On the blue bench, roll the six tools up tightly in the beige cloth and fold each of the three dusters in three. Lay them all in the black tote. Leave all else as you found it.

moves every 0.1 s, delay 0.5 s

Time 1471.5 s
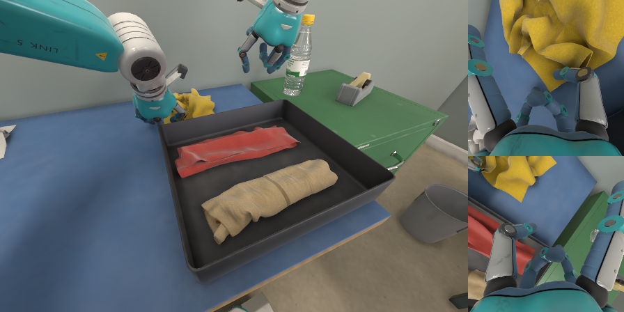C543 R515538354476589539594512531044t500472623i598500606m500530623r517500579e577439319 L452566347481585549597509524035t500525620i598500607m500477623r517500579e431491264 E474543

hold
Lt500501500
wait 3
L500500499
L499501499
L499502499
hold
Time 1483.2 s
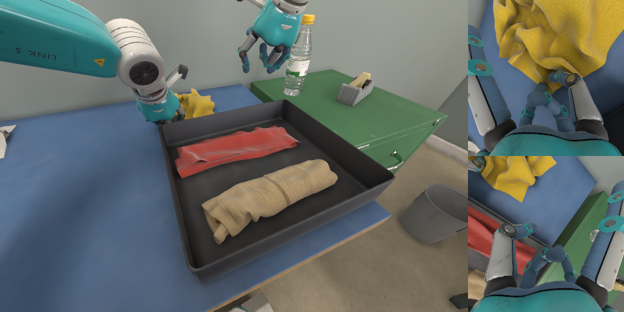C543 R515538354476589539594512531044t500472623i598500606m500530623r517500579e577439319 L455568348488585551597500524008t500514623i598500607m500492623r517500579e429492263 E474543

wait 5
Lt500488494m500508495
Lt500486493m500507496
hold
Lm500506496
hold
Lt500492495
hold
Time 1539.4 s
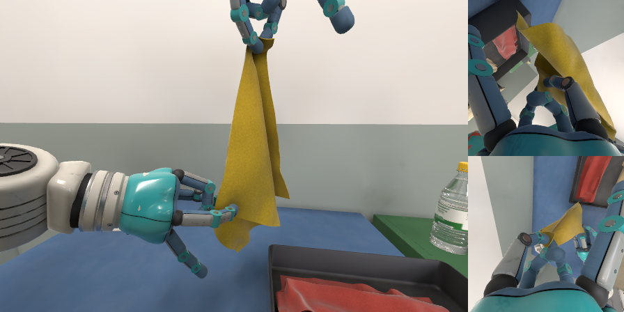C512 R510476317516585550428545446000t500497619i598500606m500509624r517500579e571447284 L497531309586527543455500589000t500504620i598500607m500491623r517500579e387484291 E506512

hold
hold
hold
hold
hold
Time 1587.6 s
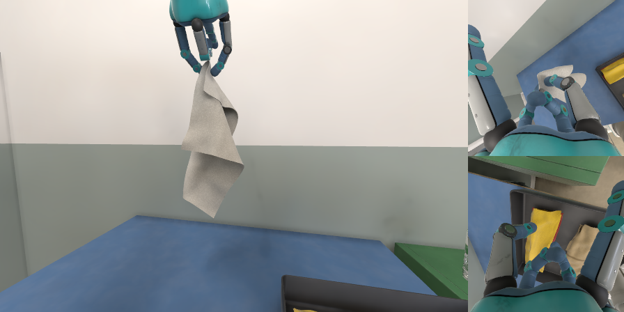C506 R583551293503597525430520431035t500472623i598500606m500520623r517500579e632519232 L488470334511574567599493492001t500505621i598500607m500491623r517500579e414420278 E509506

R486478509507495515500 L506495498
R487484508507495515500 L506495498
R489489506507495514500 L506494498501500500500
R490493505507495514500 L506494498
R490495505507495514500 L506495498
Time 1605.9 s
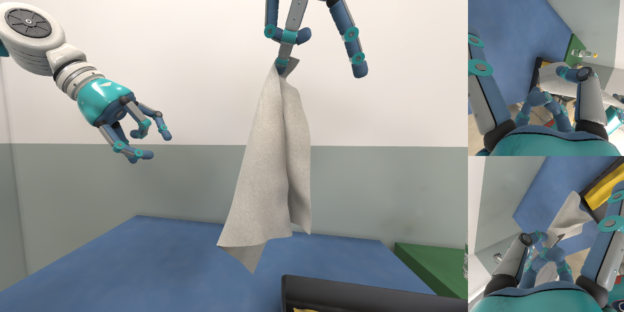C506 R515477315482585550474544414000t500495622i598500606m500506622r517500579e588463281 L462503331568570522532444577039t500529623i598500607m500477623r517500579e371453274 E509506

hold
hold
hold
hold
hold
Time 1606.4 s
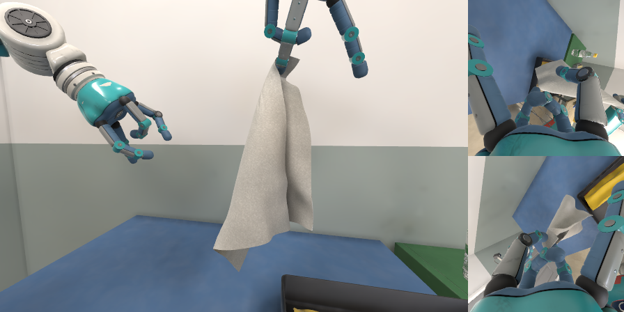C506 R515477315482585550474544414000t500495622i598500606m500506622r517500579e588463281 L462504331568570522532444577039t500529623i598500607m500477623r517500579e371453274 E509506

hold
hold
hold
hold
hold
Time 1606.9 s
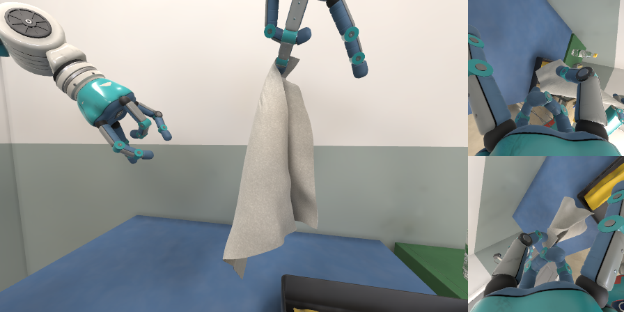C506 R515477315482585550474544414000t500495622i598500606m500506622r517500579e588463281 L462504331568570522532444577039t500529623i598500607m500477623r517500579e371453274 E509506

hold
hold
hold
hold
hold
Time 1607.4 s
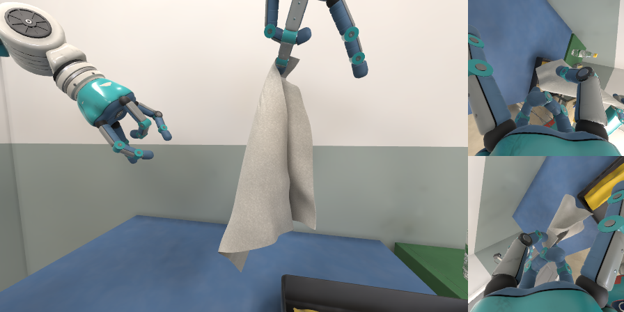C506 R515477315482585550474544414000t500495622i598500606m500506622r517500579e588463281 L462504331568570522532444577039t500529623i598500607m500477623r517500579e371453274 E509506

hold
hold
hold
hold
hold
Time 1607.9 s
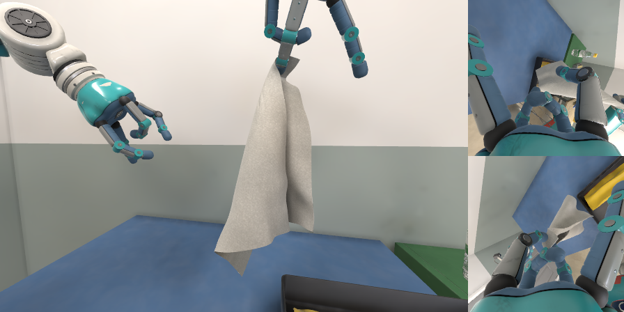C506 R515477315482585550474544414000t500495622i598500606m500506622r517500579e588463281 L462504331568570522532444577039t500529623i598500607m500477623r517500579e371453274 E509506

hold
hold
hold
hold
hold
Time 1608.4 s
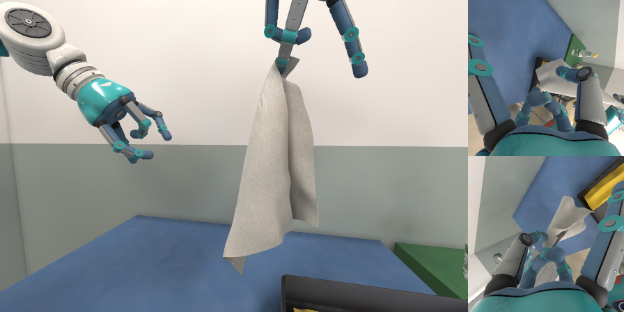C506 R515477315482585550474544414000t500495622i598500606m500506622r517500579e588463281 L462503331568570522532444577039t500529623i598500607m500477623r517500579e371453274 E509506

hold
hold
hold
hold
hold
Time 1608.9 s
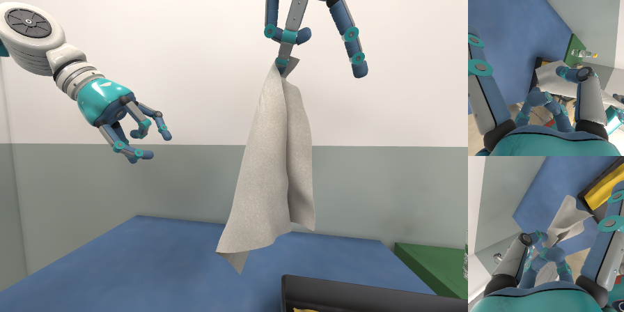C506 R515477315482585550474544414000t500495622i598500606m500506622r517500579e588463281 L462503331568570522532444577039t500529623i598500607m500477623r517500579e371453274 E509506

hold
hold
hold
hold
hold
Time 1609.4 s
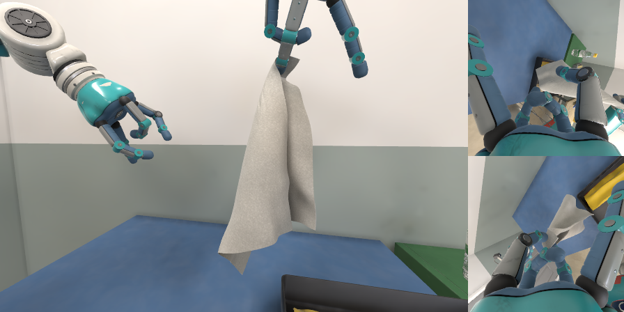C506 R515477315482585550474544414000t500495622i598500606m500506622r517500579e588463281 L462504331568570522532444577039t500529623i598500607m500477623r517500579e371453274 E509506

hold
hold
hold
hold
hold
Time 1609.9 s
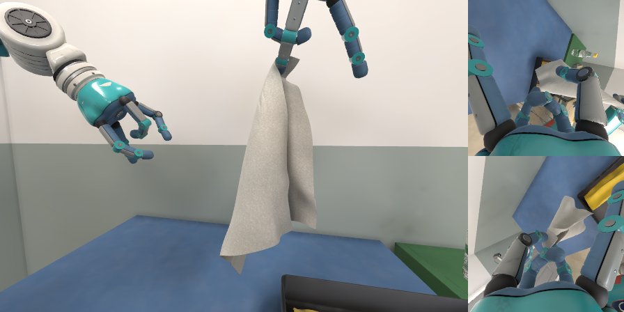C506 R515477315482585550474544414000t500495622i598500606m500506622r517500579e588463281 L462504331568570522532444577039t500529623i598500607m500477623r517500579e371453274 E509506

hold
hold
hold
hold
hold
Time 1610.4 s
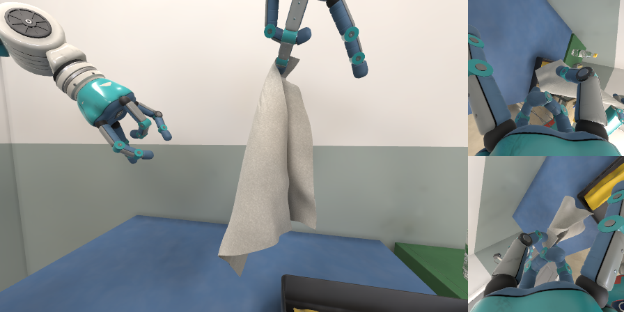C506 R515477315482585550474544414000t500495622i598500606m500506622r517500579e588463281 L462503331568570522532444577039t500529623i598500607m500477623r517500579e371453274 E509506

hold
hold
hold
hold
hold
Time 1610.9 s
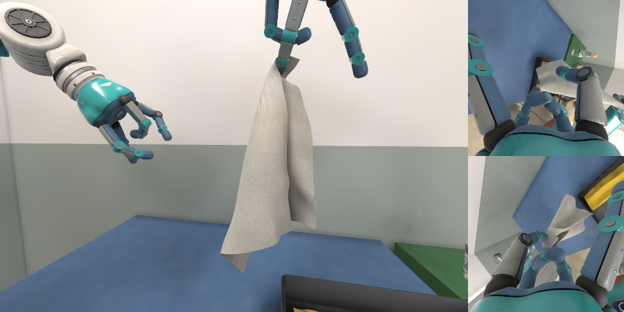C506 R515477315482585550474544414000t500495622i598500606m500506622r517500579e588463281 L462504331568570522532444577039t500529623i598500607m500477623r517500579e371453274 E509506

hold
hold
hold
hold
hold
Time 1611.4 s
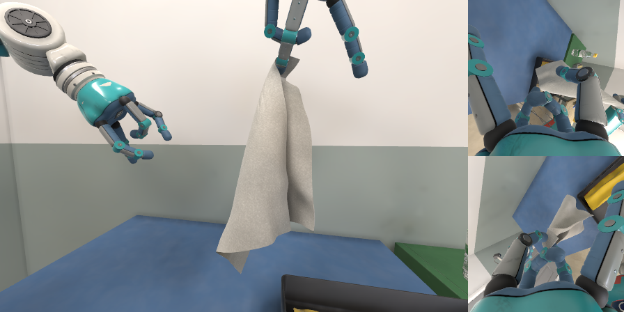C506 R515477315482585550474544414000t500495622i598500606m500506622r517500579e588463281 L462504331568570522532444577039t500529623i598500607m500477623r517500579e371453274 E509506

hold
hold
hold
hold
hold
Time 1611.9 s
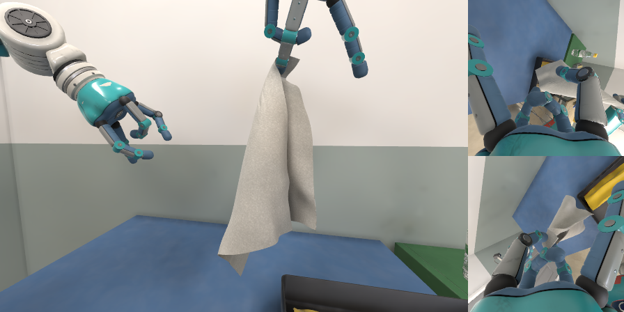C506 R515477315482585550474544414000t500495622i598500606m500506622r517500579e588463281 L462504331568570522532444577039t500529623i598500607m500477623r517500579e371453274 E509506

hold
R500499499499503500500
R499499499497506500500e497492499
R499498499496508500500e496484497
R499498499496510500500e496479495
R499498499495512500500e495480495
R499498499495512500500e493480495
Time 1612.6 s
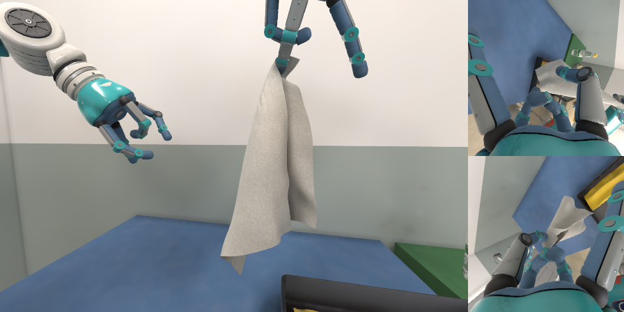C506 R515477315483585550473544414000t500495622i598500606m500506622r517500579e588463281 L462504331568570522532444577039t500529623i598500607m500477623r517500579e371453274 E509506

R499498499495512499500e493484496
R499498499495512499500e490488498
R499499499495511500500e492488497
R499499499495511500500e493487496
R500498499495512500500
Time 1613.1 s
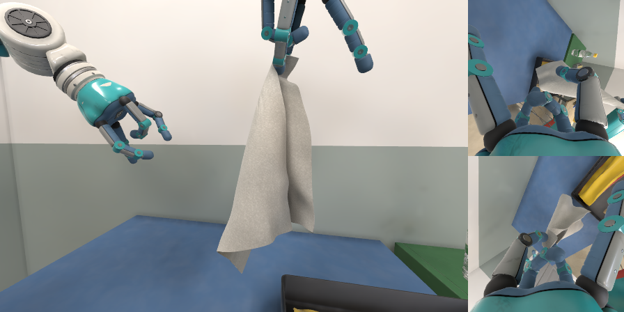C506 R515477315491589545457537418000t500495622i598500606m500506622r517500579e585453279 L462504331568570522532444577039t500529623i598500607m500477623r517500579e371453274 E509506

R499498499495512500500e491489497
R499498499495512500500e491486495
R499498499495512500500
R499499499495511500500
R499499500495511500500e490493498
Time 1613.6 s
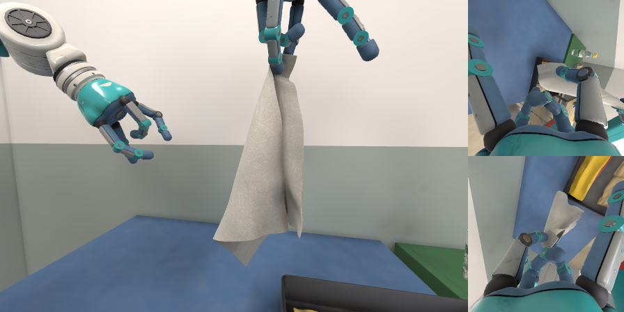C506 R515477315501593537440530426000t500495622i598500606m500506622r517500579e580447278 L463504331568570523532444577039t500529623i598500607m500477623r517500579e371453274 E509506

R500498500494512500500e490488495
R500498499495512500500
R499498499495511499500
R499499499495511499500e489495498
R499499500495512500500e490491496
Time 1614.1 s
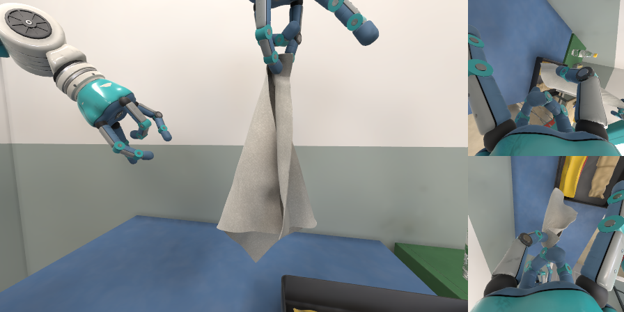C506 R515477315508596526424523439000t500495622i598500606m500506622r517500579e575442276 L462504331568570522532444577039t500529623i598500607m500477623r517500579e371453274 E509506

R500498499495512500500
R500498499495512500500
R500499500495512500500e491497498
R499499500495511500500
R499497499495511500500e490497498
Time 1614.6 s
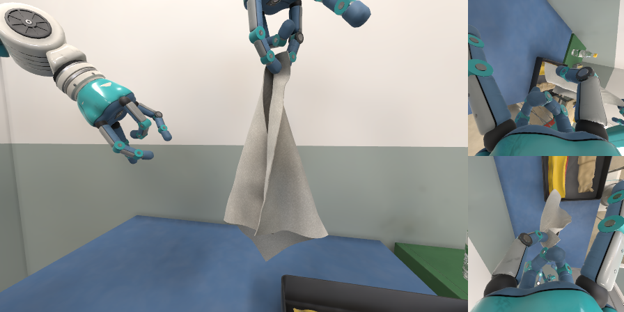C506 R515477315513598514412518456000t500495622i598500606m500506622r517500579e570438275 L462504331568570522532444577039t500529623i598500607m500477623r517500579e371453274 E509506

R500498499495512500500
R500498500495512500500
R500499500495511499500
R500499499495511499500
R499498499495512500500
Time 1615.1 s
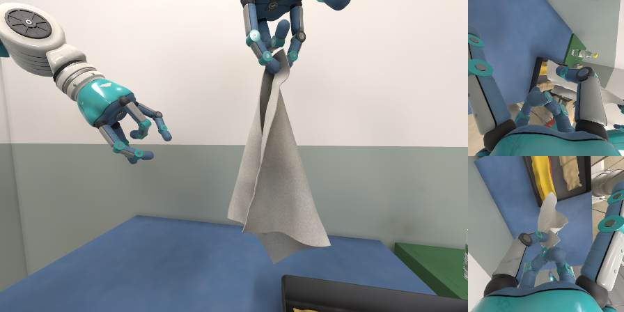C506 R515476315514599501404514475000t500495622i598500606m500506622r517500579e564437274 L462504331568570522532444577039t500529623i598500607m500477623r517500579e371453274 E509506

R500498500495512500500
R500499500495511500500
R500499499496509500500
R500499499497507500500
R500498499498505500500
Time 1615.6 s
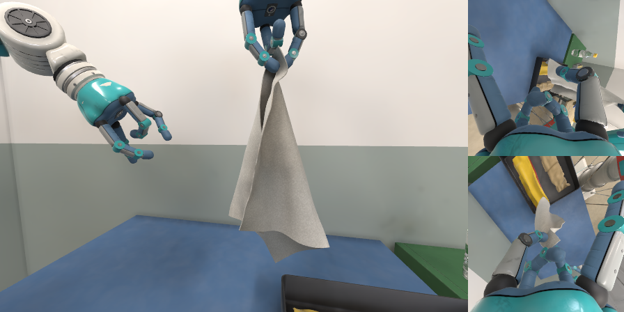C506 R515476315513598488401513496000t500495622i598500606m500506622r517500579e560439275 L462503331568570523532444577039t500529623i598500607m500477623r517500579e371453274 E509506

R500498499499503500500
hold
R500499499
hold
hold
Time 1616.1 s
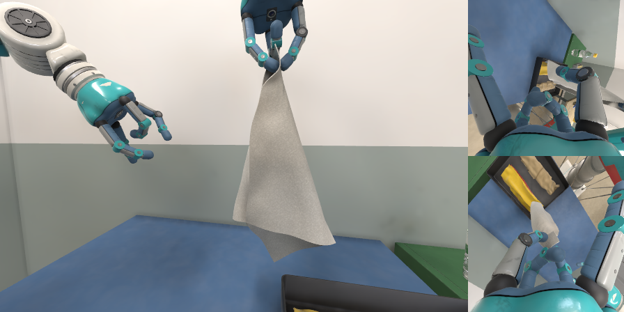C506 R515476315509597478402513513000t500495622i598500606m500506622r517500579e558441276 L462503331568570523532444577039t500529623i598500607m500477623r517500579e371453274 E509506

hold
hold
hold
hold
hold
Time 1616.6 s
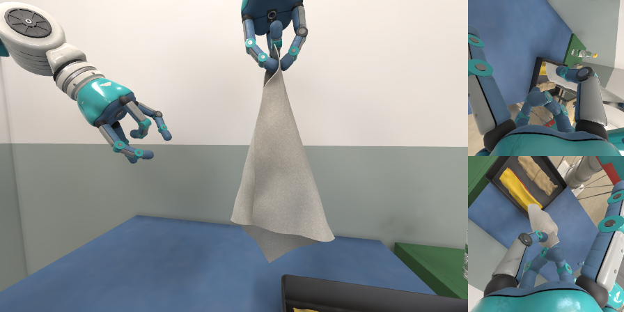C506 R515476315509597478402513514000t500495622i598500606m500506622r517500579e558441276 L462503331568570522532444577039t500529623i598500607m500477623r517500579e371453274 E509506

hold
hold
hold
hold
hold
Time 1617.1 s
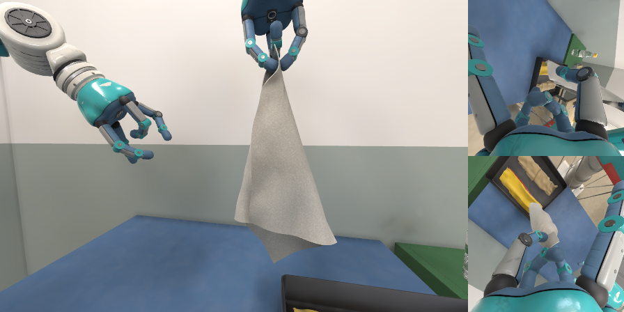C506 R515476315509597478402513514000t500495622i598500606m500506622r517500579e558441276 L462503331568570522532444577039t500529623i598500607m500477623r517500579e371453274 E509506

hold
hold
hold
hold
hold
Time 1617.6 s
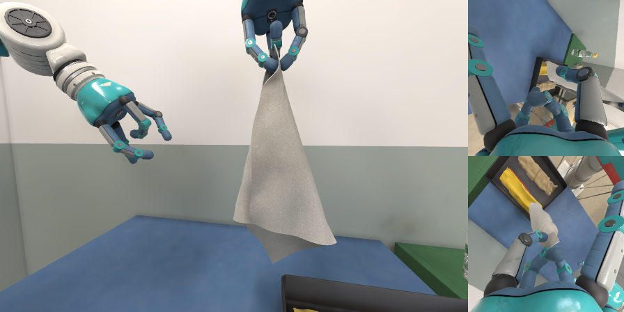C506 R515476315509597478402513514000t500495622i598500606m500506622r517500579e558441276 L462503331568570522532444577039t500529623i598500607m500477623r517500579e371453274 E509506

hold
hold
hold
hold
hold
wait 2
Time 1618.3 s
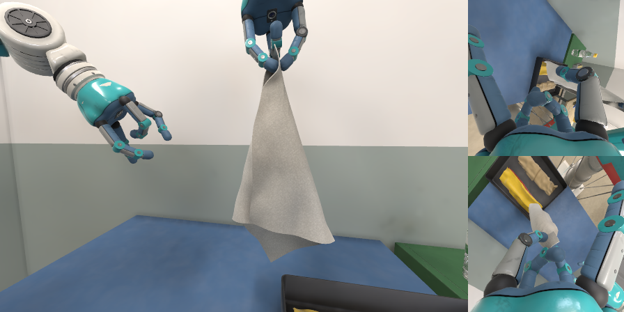C506 R515476315509597478402513514000t500495622i598500606m500506622r517500579e558441276 L462503331568570522532444577039t500529623i598500607m500477623r517500579e371453274 E509506

hold
L502502497498499498500
L504505494496497495500
L507509490494494491500
L509512487493492489500
L509513487492492489500
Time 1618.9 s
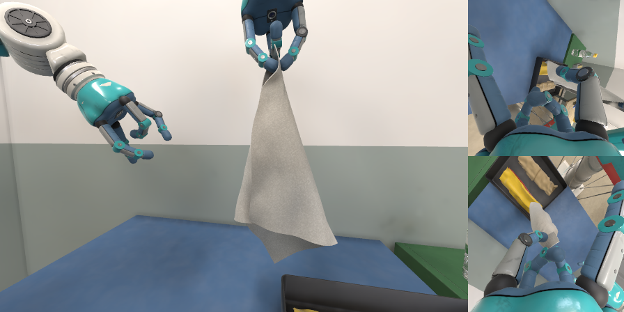C506 R515476315509597478402513514000t500495622i598500606m500506622r517500579e558441276 L462503331568570522532444577039t500529623i598500607m500477623r517500579e371453274 E509506

L509513487491492488500
L509513487491492488500
L509513487492492488500
L510514486492492488500
L510514486491492488500
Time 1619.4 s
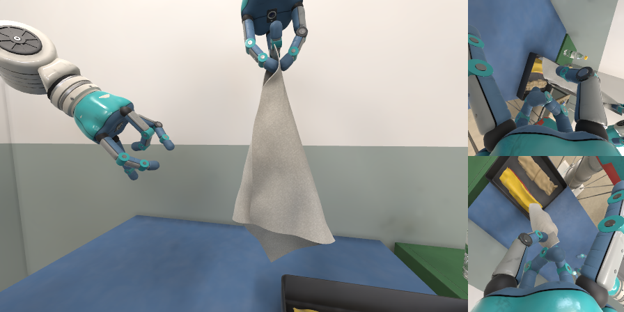C506 R515476315509597478402513514000t500495622i598500606m500506622r517500579e558441276 L467509326576561523514450586039t500529623i598500607m500477623r517500579e369456274 E509506

L510512487491492489500
L510511488492492489500
L511510488492492488500
L514511488492492488500
L524511486492493489500
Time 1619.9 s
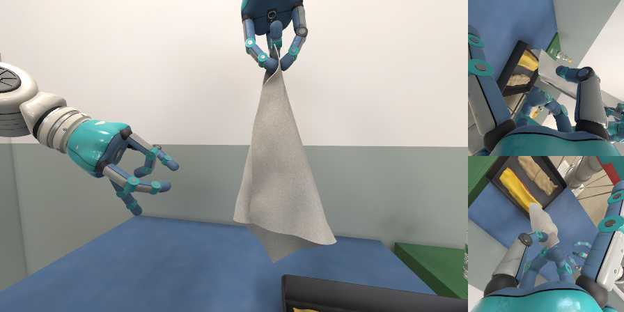C506 R515476315509597478402513514000t500495622i598500606m500506622r517500579e558441276 L473518319585545527488467594039t500529623i598500607m500477623r517500579e368463276 E509506

L533512485493493490500e522525528
L534510486494494491500e527526528
L530508488494494491500
L524505491495495493500
L518503493496497495500
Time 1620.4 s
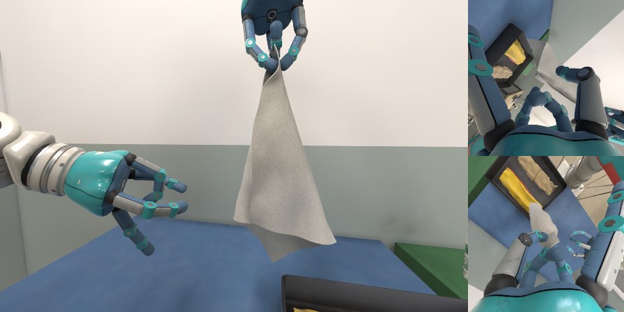C506 R515476315509597478402513514000t500495622i598500606m500506622r517500579e558441276 L481524313589532533470485594039t500529623i598500607m500477623r517500579e371472282 E509506

L509501496
L502499498500499499500
hold
hold
hold
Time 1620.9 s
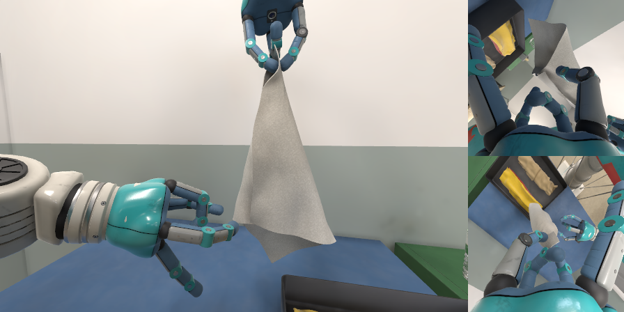C506 R515476315509597478402513514000t500495622i598500606m500506622r517500579e558441276 L496529308589523539460499592039t500529623i598500607m500477623r517500579e384485294 E509506

L503497500500502500500
L506496500500505499500
L510494500501508498500
L513494499501510497500
L514495497501510498500
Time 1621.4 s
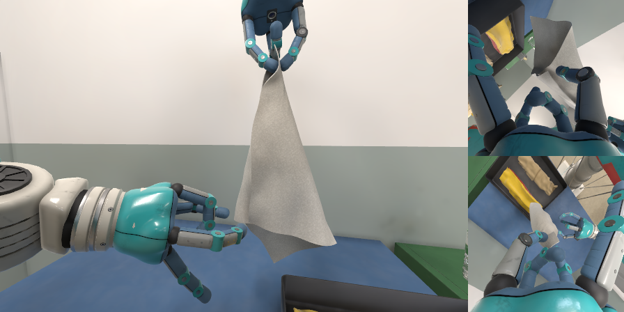C506 R515476315509597478402513514000t500495622i598500606m500506622r517500579e558441276 L496529307589522540459500591039t500529623i598500607m500477623r517500579e384486294 E509506

L513496495501509498500
L512497493501506499500
L510498493
L508498493e510497506
L505498495e508498504
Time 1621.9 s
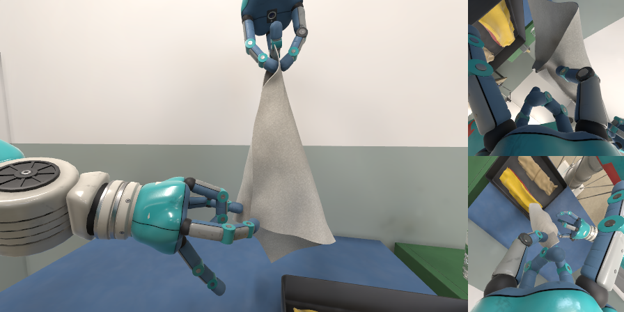C506 R515476315509597478402513514000t500495622i598500606m500506622r517500579e558441276 L502527307595519526473500596039t500529623i598500607m500477623r517500579e386488295 E509506

L502499496e504499502
Le502499501
L500498499
hold
hold
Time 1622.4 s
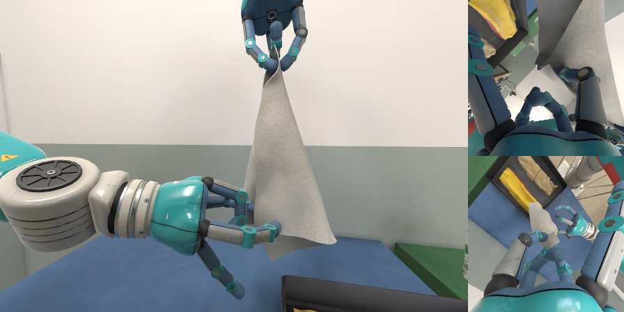C506 R515476315509597478402513514000t500495622i598500606m500506622r517500579e558441276 L507526304596518521478499598039t500529623i598500607m500477623r517500579e390489297 E509506

hold
hold
hold
L502499499
L503499499
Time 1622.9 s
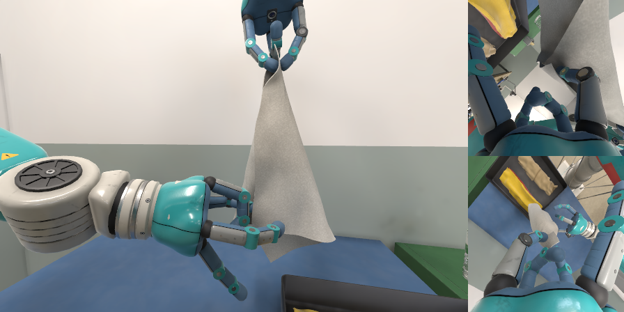C506 R515476315509597478402513514000t500495622i598500606m500506622r517500579e558441276 L508526304596517522478499598039t500529623i598500607m500477623r517500579e390488298 E509506

L503499499
L503499498
hold
L501498499
hold
hold
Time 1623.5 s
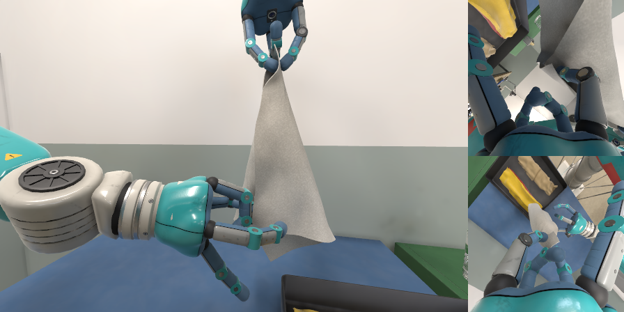C506 R515476315509597478402513514000t500495622i598500606m500506622r517500579e558441276 L509526304596518522478500598039t500529623i598500607m500477623r517500579e391489298 E509506

hold
Lt500492500m500504500
Lt500494501
Lt500493501
Lt500493501m500504501
Lt500493500m500504500
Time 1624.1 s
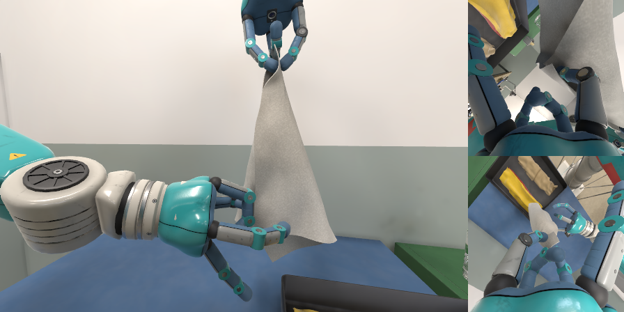C506 R515476315509597478402513514000t500495622i598500606m500506622r517500579e558441276 L509526304596518522478500598039t500529623i598500607m500477623r517500579e392488299 E509506

Lt500492500m500504500
Lt500491499m500506499
Lt500490498m500506499
Lt500489496m500506498
Lt500490496m500506498
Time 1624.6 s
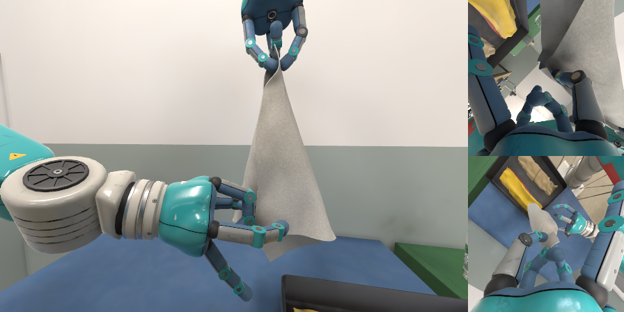C506 R515476315509597478402513514000t500495622i598500606m500506622r517500579e558441276 L509526304596518522478499598023t500519624i598500607m500482624r517500579e392488299 E509506

Lt500493497m500506498
Lt500495496m500506498
Lt500497498m500506498
Lm500507497
Lt500496497
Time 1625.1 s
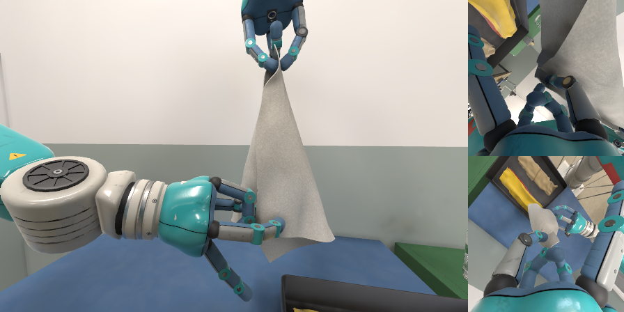C506 R515476315509597478402513514000t500495622i598500606m500506622r517500579e558441276 L509526304596518522478499598001t500504621i598500607m500490622r517500579e392488299 E509506

Lt500497497
Lm500507496
Lt500496497
Lt500495497m500507497
Lt500494496
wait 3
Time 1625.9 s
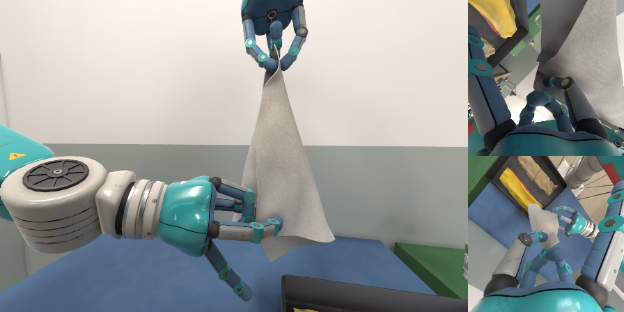C506 R515476315509597478402513514000t500495622i598500606m500506622r517500579e558441276 L509526304596518522478499598000t500503620i598500607m500492622r517500579e392488299 E509506

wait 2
Le494515495
Le490526491
Le490527490
Le493526490
Le494525490
Le496522491
L500499499e497521491
Le497520491
Le498519491
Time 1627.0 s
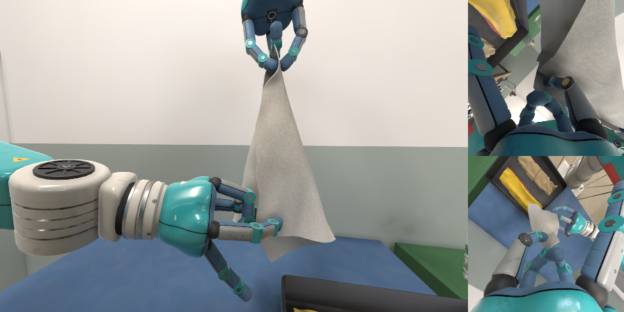C506 R515476315509597478402513514000t500495622i598500606m500506622r517500579e558441276 L509526304596518521478500598000t500503620i598500607m500492622r517500579e388500295 E509506

Le499519491
Le499519491
Le500520490
Le501521489
Le502519489
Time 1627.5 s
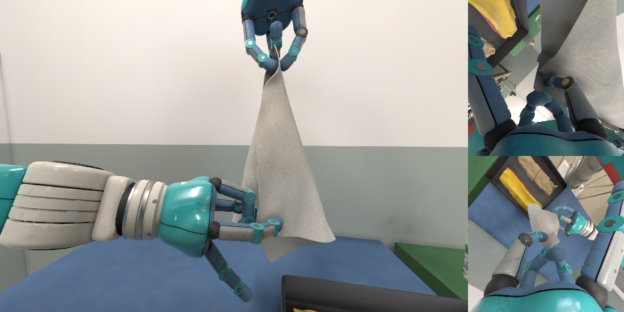C506 R515476315509597478402513514000t500495622i598500606m500506622r517500579e558441276 L509526304596517521478500598000t500503620i598500607m500492622r517500579e386511290 E509506

R504499499499502501500 L500497499500500502500e501507496
R509500498498505503500 L499495500501501505500e500493505
R514501498497508505500 L499493501502501507500e500481511
R518501498496510507500 L498492502502500509500e500474514
R519500497496511508500 L497491501502500510500e501470515
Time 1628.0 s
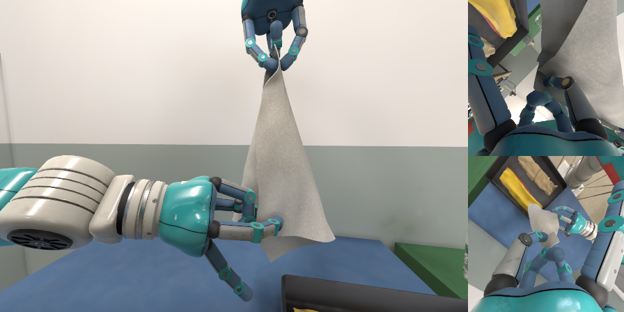C506 R515476315509597478402513514000t500495622i598500606m500506622r517500579e558441276 L509526304596517521478500598000t500503620i598500607m500492622r517500579e386521284 E509506

R519501497495511507500 L498491501502501511500e502470515
R518501497495511507500 L498491501502501511500e504470514
R519501497496511507500 L497490502502501510500
R519501497496511507500e531504494 L498490502502501510500
R519502497496510508500e530504493 L499490502502501511500
